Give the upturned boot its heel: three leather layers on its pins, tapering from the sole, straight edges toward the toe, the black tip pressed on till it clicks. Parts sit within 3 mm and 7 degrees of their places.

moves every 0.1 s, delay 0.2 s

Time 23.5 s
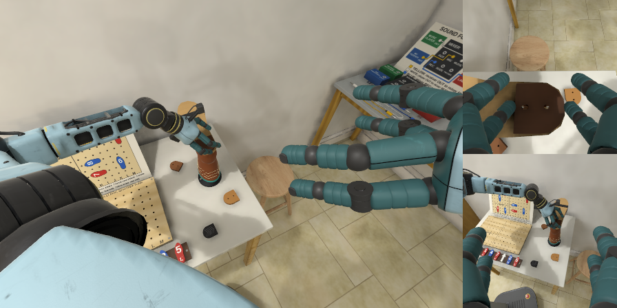C553 R528540286439551561572504569112t519434631i519566631m481566631r481434631e617558228 L482632365558577528542500409068t519543631i519458631m481463632r481537631e398574297

Lm500498500r500501500
Lm500497500r500502500
L499497498m500496500r500502500
L495487495m500495499r500503500
L492475489m500495499r500504500
L491460478r500503500
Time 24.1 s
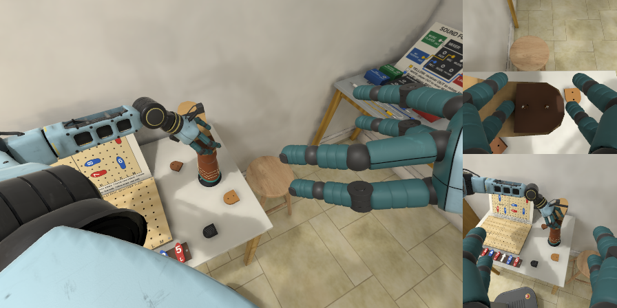C553 R528540286439551561572504569112t519434631i519566631m481566631r481434631e617558228 L482631365558577527542500409069t519543631i519458631m481460632r481540631e397574296

L496454467500499500500m500499500
L510460457
L524475451500498500500
L536498452e499498500
L541518457499498500500
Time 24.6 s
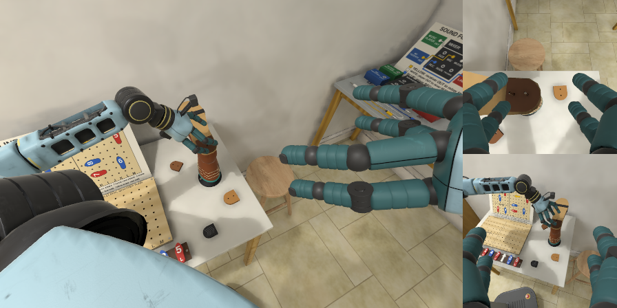C553 R528540286439551561572504569112t519434631i519566631m481566631r481434631e618558228 L483616352558576529544500410069t519543631i519457631m481457631r481542631e395577286

L541536464
L536548472499498499500
L530557480e518526512
L525562486500499499500e523541499
L521565491e525547490
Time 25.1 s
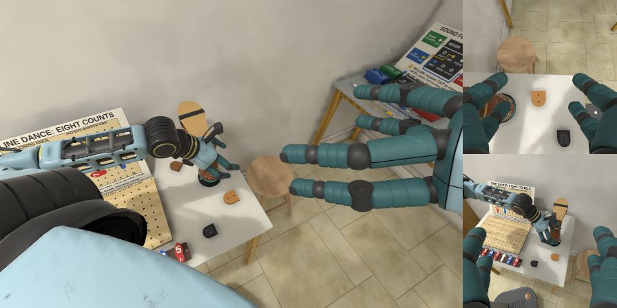C553 R528540286439551561572504569112t519434631i519566631m481566631r481434631e617558228 L498631339557577530547500412069t519543631i519457631m481457631r481543631e398578292

L517567494500500500500e526544487
L513569499e526539487
L508569503500499500500e526534490
L504569506
L501566507
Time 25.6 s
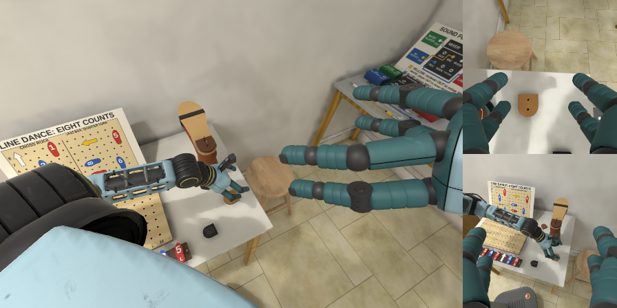C553 R528540286439551561572504569112t519434631i519566631m481566631r481434631e617558228 L505659338557577530548499412069t519543631i519457631m481457631r481543631e408596288

L499556507
L499543505
L499526503
hold
hold
